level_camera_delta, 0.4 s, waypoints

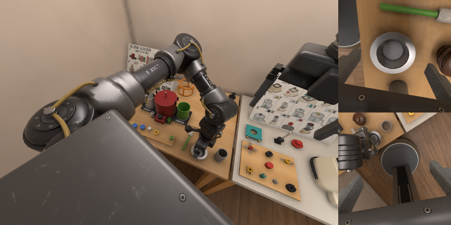R 239 201 152, 0 100 0, 73 0 -68, 110. L 161 604 251, -1 100 0, 57 0 82, 106. Base. Head 43 52. Camera 672, 0 78 62, 100 0 0

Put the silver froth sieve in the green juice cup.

R500500501 L502503495499500499500 B500500500
